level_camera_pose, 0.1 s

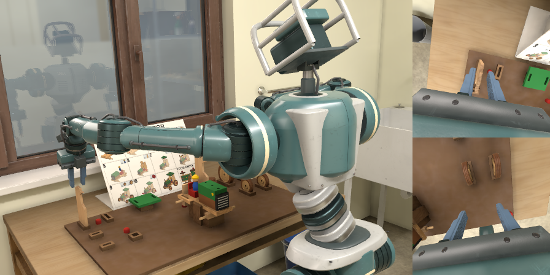R 199 476 1480, -1 100 0, 81 0 59, 62. L -450 470 1297, -14 97 19, 81 0 58, 25. Base. Camera 640, -1 25 97, 100 4 0
R550619620499600500581500559062 L387617574486597519581500558025 B500500500

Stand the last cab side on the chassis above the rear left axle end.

R550619620499600500581501559062 L387623574486597520582500558025
